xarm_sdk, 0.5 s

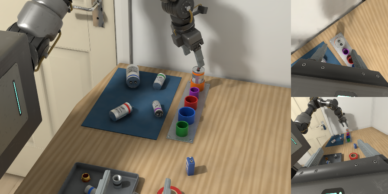R 467 -74 213, -10 99 -7, 99 10 -4, 110. L 482 571 132, 25 22 -94, 65 -76 0, 76. Camera 633 -649 847, -20 79 -58, 97 25 0
right.set_servo_cartesian([467.3, -74.1, 212.5, -151.2, -85.3, 66.8])
right.set_gripper_position(850)
left.set_servo_cartesian([482.3, 571.2, 131.6, -179.9, -19.2, 40.6])
left.set_gripper_position(587)

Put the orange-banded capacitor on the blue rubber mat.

right.set_servo_cartesian([466.4, -74.5, 213.0, -151.4, -85.4, 67.1])
left.set_servo_cartesian([486.2, 573.3, 120.4, -179.8, -19.0, 41.0])
